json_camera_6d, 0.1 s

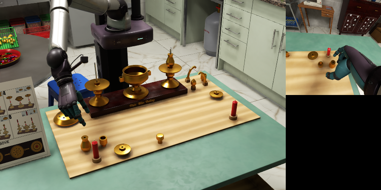R -212 79 1217, 46 77 44, -3 51 -86, 44, tips 15 6 124, 15 87 125, 6 44 74, -10 40 66, -21 39 60. Base. Camera 809, -3 -86 -50
{"arm": {"position": [-0.212, 0.079, 1.217], "rotation": [0.890, -0.380, -0.253, -0.027, 0.509, -0.860], "gripper": 0.044, "thumb": [0.015, 0.006, 0.124], "index": [0.015, 0.087, 0.125], "middle": [0.006, 0.044, 0.074], "ring": [-0.010, 0.040, 0.066], "little": [-0.021, 0.039, 0.060]}, "base": [0.000, 0.000, 0.000]}

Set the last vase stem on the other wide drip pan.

{"arm": {"position": [-0.215, 0.127, 1.206], "rotation": [0.887, -0.337, -0.315, -0.114, 0.501, -0.858], "gripper": 0.044, "thumb": [0.016, 0.006, 0.124], "index": [0.015, 0.087, 0.125], "middle": [0.006, 0.044, 0.074], "ring": [-0.010, 0.040, 0.066], "little": [-0.021, 0.039, 0.060]}, "base": [0.000, 0.000, 0.000]}
